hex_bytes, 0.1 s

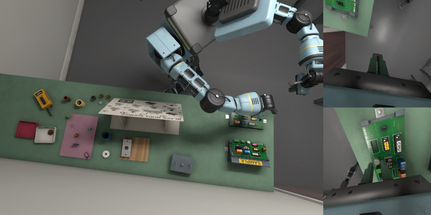R 542 1237 264, 0 100 0, -12 0 -99, 22. L 756 1141 372, 0 100 0, 10 0 100, 5. Base. Camera 1302, 0 97 23, 100 0 0

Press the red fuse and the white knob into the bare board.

800800800800800800FF5800800800800800800FEF800800800
